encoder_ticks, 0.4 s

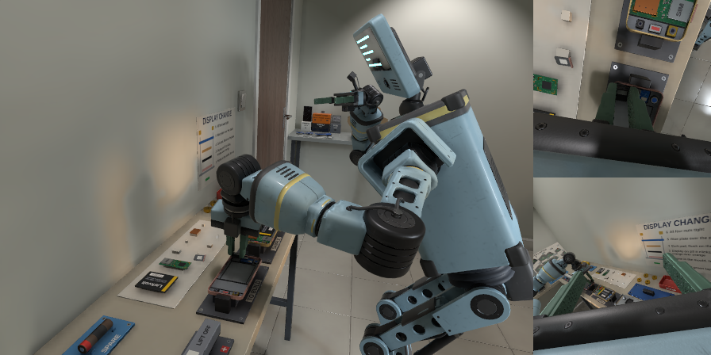R joints 91 23 -21 139 -119 75 35, 416 -36 369, 50 86 -7, 85 -51 -11, 110. L joints -20 77 59 107 -87 92 -67, 375 549 53, 14 -17 -98, -95 -30 -9, 17. Torso joints 372. Base. Camera -43 1112 459, 50 -81 -30, -85 -53 4
3079,2312,1807,3634,699,2897,2451,110,1821,2922,2719,3260,1060,3089,1287,17,372,0,0,2048

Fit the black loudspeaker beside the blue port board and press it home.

3079,2312,1807,3634,699,2896,2451,110,1819,2919,2713,3262,1057,3083,1286,15,372,0,0,2048
